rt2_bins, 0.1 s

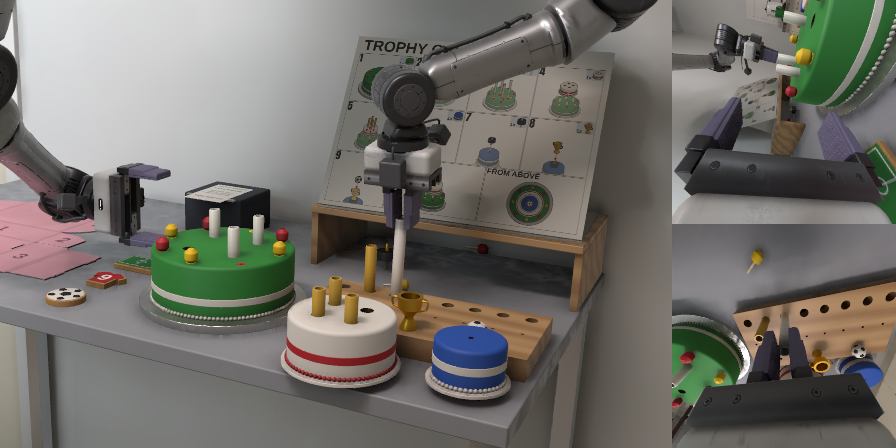R -80 -218 144, 8 -9 -99, -67 -75 2, 15. L 148 96 110, -64 -77 0, 0 0 -100, 94. Base. Camera -1219 235 465, 92 -29 -26, -29 -96 4

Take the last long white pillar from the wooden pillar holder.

0 128 128 127 128 128 128 229 128 128 128 128 128 128 0 128 128 128
